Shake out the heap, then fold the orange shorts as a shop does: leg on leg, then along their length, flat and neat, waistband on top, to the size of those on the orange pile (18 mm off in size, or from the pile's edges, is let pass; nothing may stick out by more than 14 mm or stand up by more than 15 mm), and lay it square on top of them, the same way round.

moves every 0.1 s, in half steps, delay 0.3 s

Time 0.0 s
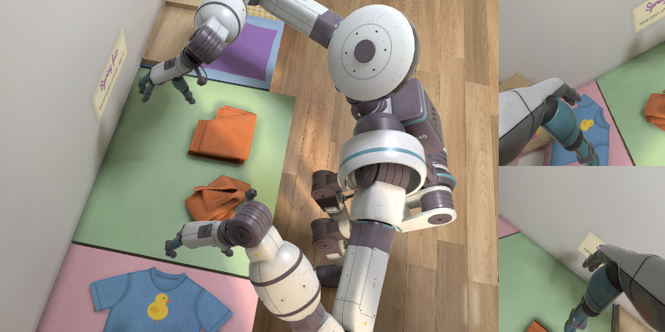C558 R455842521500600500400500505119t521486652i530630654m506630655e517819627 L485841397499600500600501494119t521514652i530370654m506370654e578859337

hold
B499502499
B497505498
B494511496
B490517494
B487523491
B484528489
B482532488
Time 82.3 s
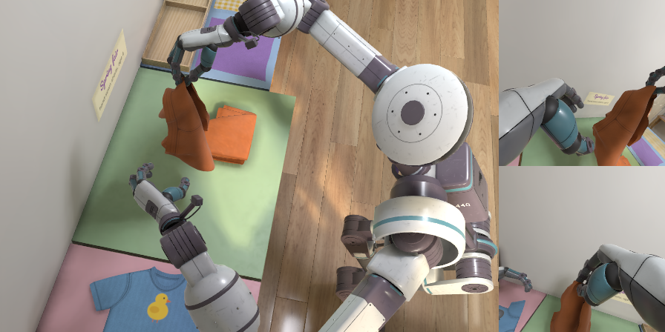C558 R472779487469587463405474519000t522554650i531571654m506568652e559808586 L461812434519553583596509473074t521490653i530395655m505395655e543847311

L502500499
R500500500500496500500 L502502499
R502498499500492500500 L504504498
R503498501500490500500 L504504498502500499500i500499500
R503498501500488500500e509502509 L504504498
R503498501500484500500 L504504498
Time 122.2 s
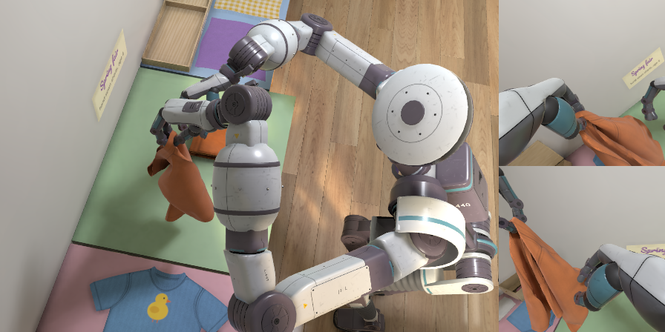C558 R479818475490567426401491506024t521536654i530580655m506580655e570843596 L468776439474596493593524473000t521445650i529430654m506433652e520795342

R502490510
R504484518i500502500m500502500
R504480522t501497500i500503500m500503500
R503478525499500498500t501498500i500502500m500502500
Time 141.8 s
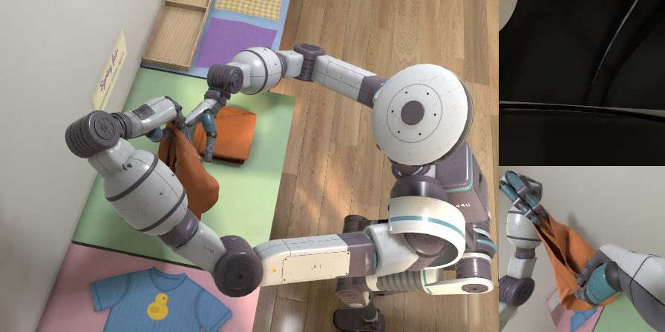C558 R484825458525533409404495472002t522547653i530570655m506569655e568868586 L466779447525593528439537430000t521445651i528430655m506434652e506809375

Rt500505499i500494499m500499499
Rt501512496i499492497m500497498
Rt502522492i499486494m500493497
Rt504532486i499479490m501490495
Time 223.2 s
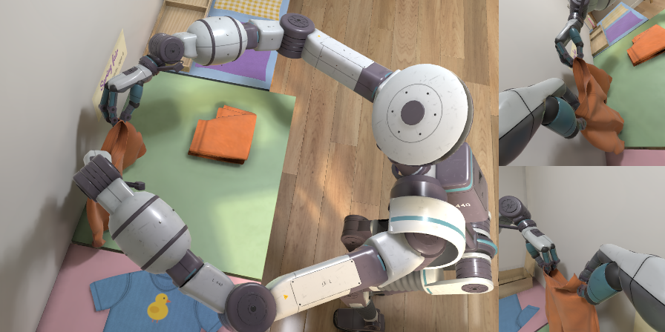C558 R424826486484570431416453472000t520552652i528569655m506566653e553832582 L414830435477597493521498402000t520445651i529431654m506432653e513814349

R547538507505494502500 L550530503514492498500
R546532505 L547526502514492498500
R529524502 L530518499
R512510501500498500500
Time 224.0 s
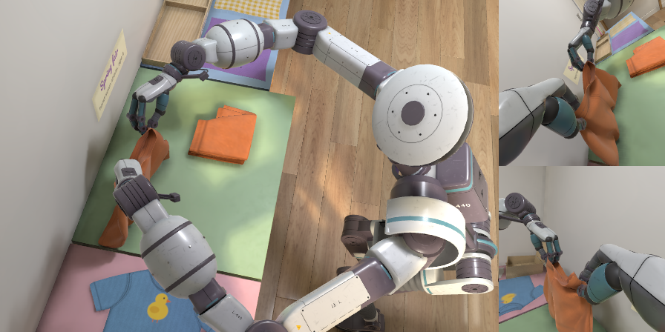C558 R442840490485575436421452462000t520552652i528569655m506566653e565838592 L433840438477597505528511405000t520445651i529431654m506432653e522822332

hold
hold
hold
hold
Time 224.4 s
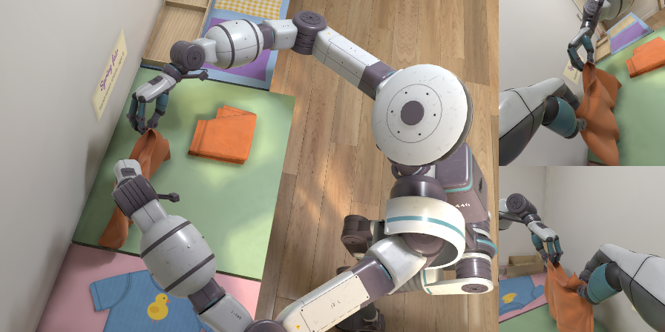C558 R442840490486575435421452462000t520552652i528569655m506566653e565839592 L432841438478597505528511405000t520445651i529431654m506432653e522822332

hold
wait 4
R511502499503498503500 L512504497504496500500
R524506495506494504500 L523508494506494499500
R536510492509492505500 L534514489509492500500
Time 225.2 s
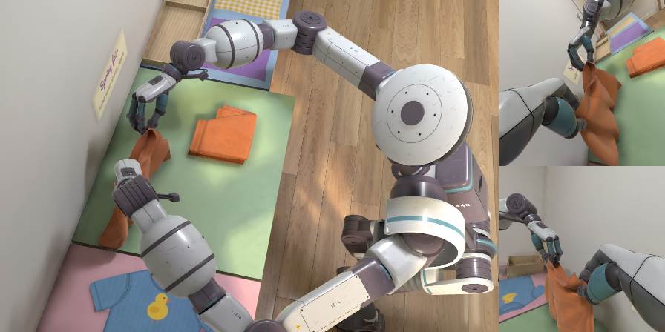C558 R442840490486575435421452462000t520552652i528569655m506566653e565839592 L432841438478597505528511405000t520445651i529431654m506432653e522822332

R540512490509492505500e517496514 L539514489511492499500
R542516491511490506500e517498514 L543520489513492500500
R544518491511488506500e517500514 L546522490513490500500
R547526492509490505500e521504517 L548528489513490500500
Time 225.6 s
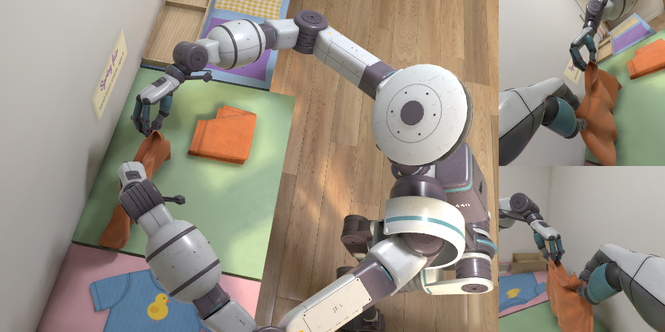C558 R445841489486577437423452458000t520552652i528569655m506566653e566839594 L435842437478597507530514406000t520445651i529431654m506432653e525824328

R547528492506494504500 L548530489513490499500
R548532493503496503500 L549532491511490499500
R548534493 L548534493511492499500
R546538494 L548536493511492499500
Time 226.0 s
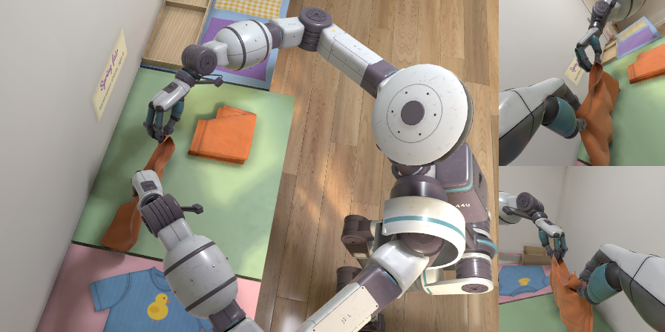C558 R453845487487580442428452450000t520552652i528569655m506566653e571839597 L444846435477596514537522410000t520445651i529431654m506432653e533828318

R542538496 L545538492509492500500e542508463
R540542495 L542540491509492500500e541504465
R538540496 L540536495509492500500
R533540496 L534538497508492498500
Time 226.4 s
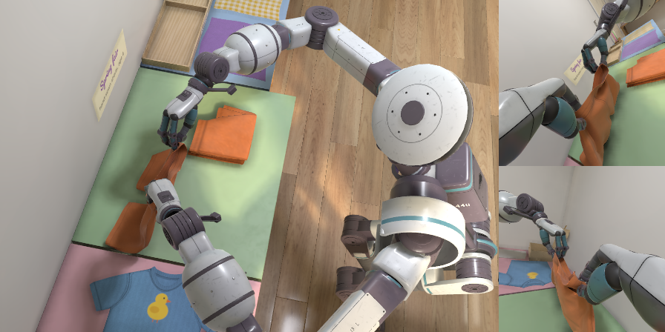C558 R463851486486581444430452447000t520552652i528569655m506566653e577841601 L454852434475595520542529414000t520445651i529431654m506432653e542831310

R528536498e520506510 L530534497506492499500
R522532499 L524530495506494499500
R519528498 L521524497504496500500
R513518499 L513516499
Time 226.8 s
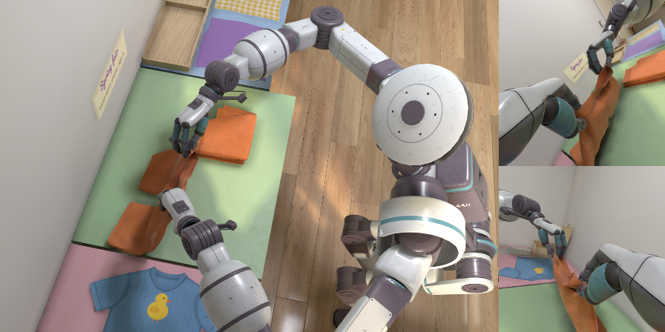C558 R471860485486581444430452447000t520552652i528569655m506566653e582844604 L462860433474593524547534419000t520445651i529431654m506432653e549833303

hold
L500500500502500499500
hold
hold
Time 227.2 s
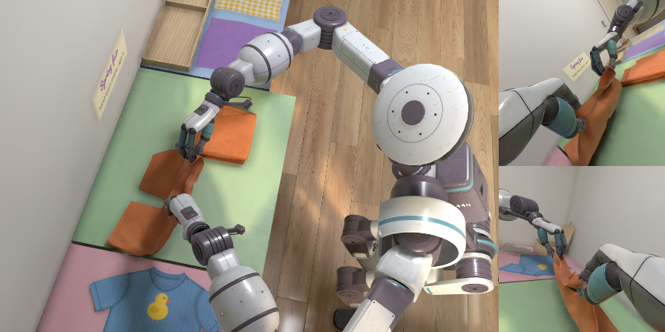C558 R475866485486581443430452447000t520552652i528569655m506566653e585845605 L467866433473593526550537422000t520445651i529431654m506432653e553834301

hold
hold
R491490504 L491492504498500501500
R480480509499502498500 L480486509496502500500
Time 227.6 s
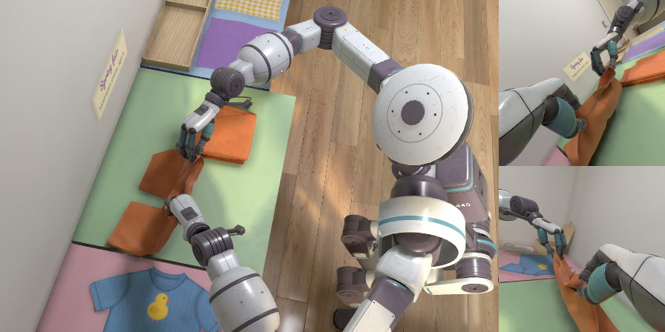C558 R475866485487581444430452447000t520552652i528569655m506566653e585845605 L467866433473592527550537422000t520445651i529431654m506432653e553834301

R473472513497502497500 L474478514496504500500
R469472514497504497500 L470476516496504500500
R466468516497504499500 L466472518496504500500
R462460518497504499500 L463468519493506499500
R458458519497504497500e481486491 L459468521493506499500
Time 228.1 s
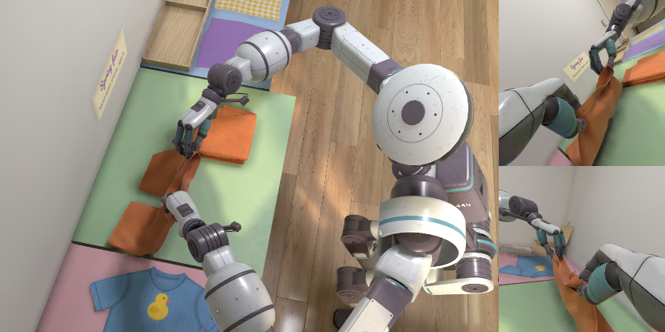C558 R472863486487581443429452448000t520552652i528569655m506566653e584844605 L464863434473593525549536421000t520445651i529431654m506432653e550834303

R455456521497504497500e478484490 L457466522491506500500e455484541
R453454522495504498500e477484489 L455466523491506500500e455480541
R454452524495504498500 L454460524492506502500
R454452524495506498500 L454462524492506502500
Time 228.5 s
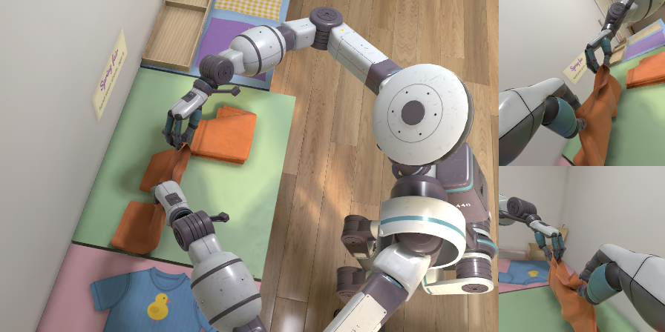C558 R465855490487580441427452451000t520552652i528569655m506566653e580843603 L457857438475594522546532417000t520445651i529431654m506432653e542833310

R453452522 L454462524491506500500
R453454522497504497500 L454464524493506499500
R453454522497506497500 L456464525493506499500
R456458520497506497500 L459466521494506501500
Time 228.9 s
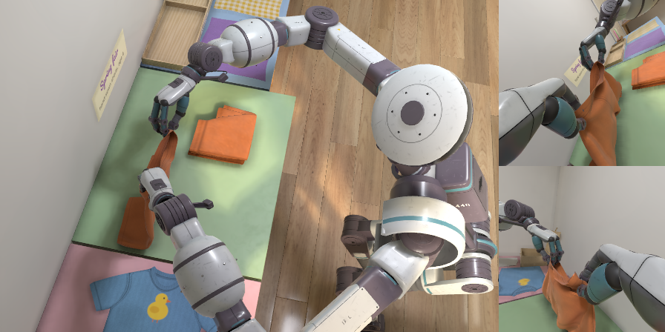C558 R455846494487578439425452455000t520552652i528569655m506566653e575840600 L447850442476595518543527414000t520445651i529431654m506432653e533829319

R461460520497504499500e478480486 L461466520492506502500e469474547
R464462517496504500500 L465470519494504501500e473478541
R467464515 L468472517494504501500e477478537
R473472513497504499500 L474480514496504500500
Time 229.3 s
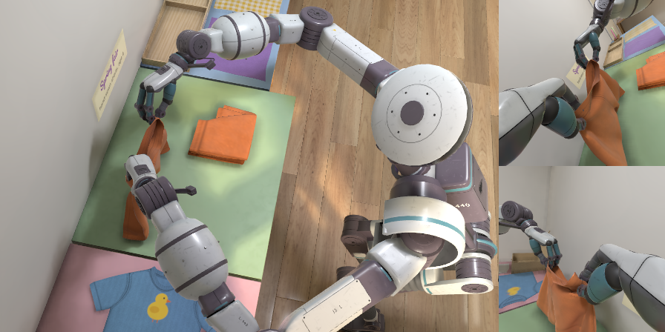C558 R446837498487577437422453459000t520552652i528569655m506566653e570838596 L438843447477596514539522411000t520445651i529431654m506432653e524826329

R476476511 L476482511496504500500
R486486509 L485488507
hold
R500498500
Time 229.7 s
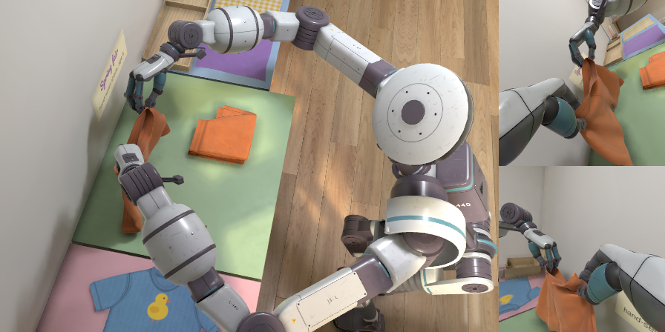C558 R439829501486575436421452461000t520552652i528569655m506566653e565834593 L432838450478597511536518408000t520445651i529431654m506432653e519822337

hold
hold
hold
hold
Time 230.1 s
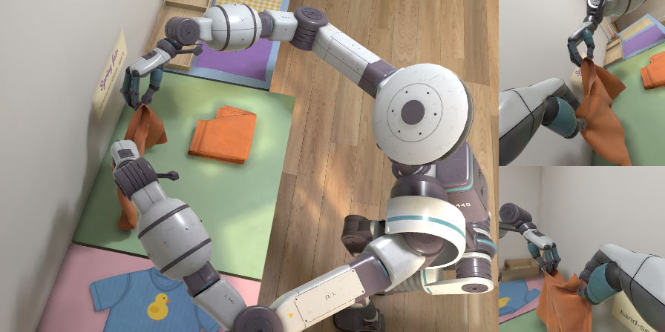C558 R437828502486575436421452462000t520552652i528569655m506566653e564834592 L430836451478597510535517408000t520445651i529431654m506432653e518821340

hold
R502500499499500498500
hold
hold
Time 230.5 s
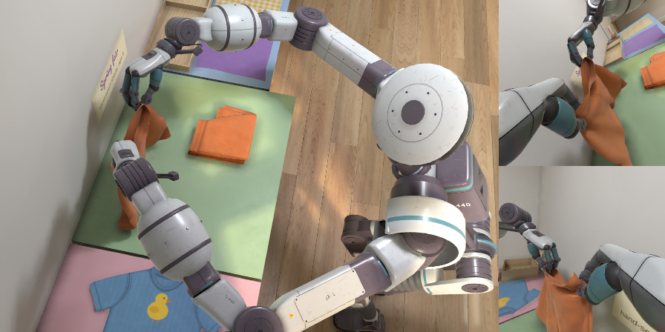C558 R437828502485575436421452462000t520552652i528569655m506566653e564834592 L430836451478597510535517408000t520445651i529431654m506432653e518821340

hold
hold
hold
hold
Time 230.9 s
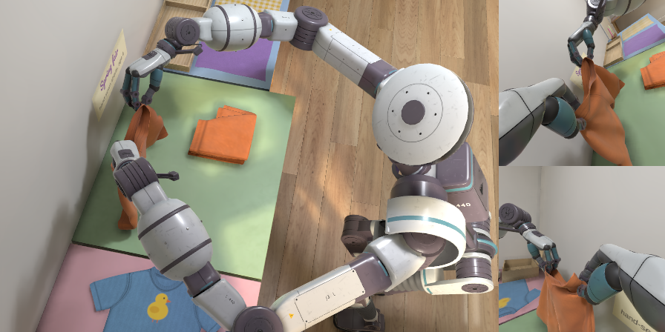C558 R437828502486575435420453462000t520552652i528569655m506566653e564834592 L430836451478597510535517408000t520445651i529431654m506432653e518821340

hold
hold
hold
hold
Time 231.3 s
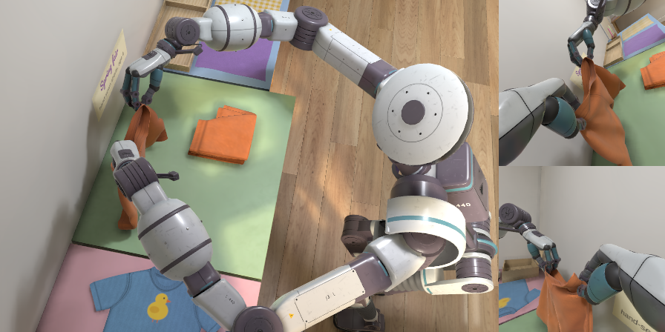C558 R437828502486575435420453462000t520552652i528569655m506566653e564834592 L430836451478597510535517408000t520445651i529431654m506432653e518821340

hold
hold
hold
hold
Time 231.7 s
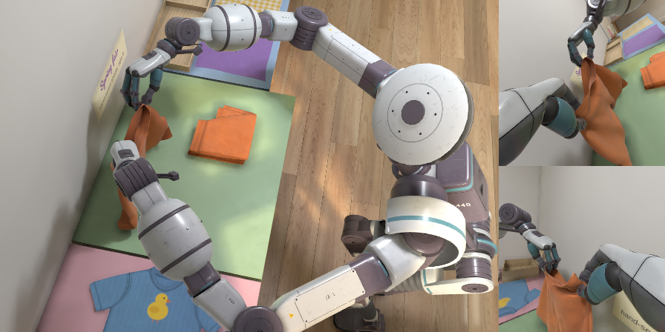C558 R437828502486575435420453462000t520552652i528569655m506566653e564834592 L430836451478597510535517408000t520445651i529431654m506432653e518821340

hold
hold
hold
hold
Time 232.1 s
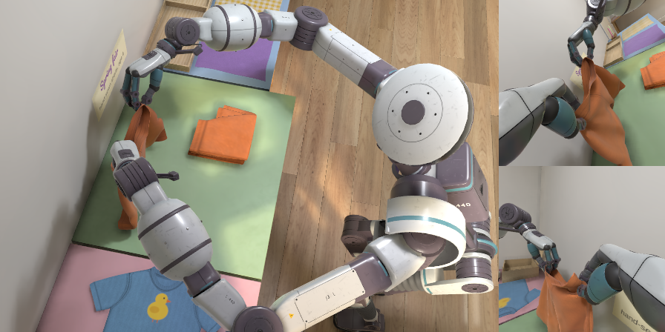C558 R437828502486575435420453462000t520552652i528569655m506566653e564834592 L430836451478597510535517408000t520445651i529431654m506432653e518821340

hold
hold
hold
hold
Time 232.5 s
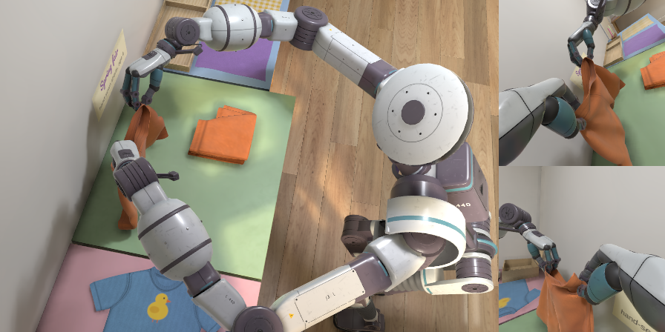C558 R437828502486575435420453462000t520552652i528569655m506566653e564834592 L430836451478597510535517408000t520445651i529431654m506432653e518821340

hold
hold
hold
hold
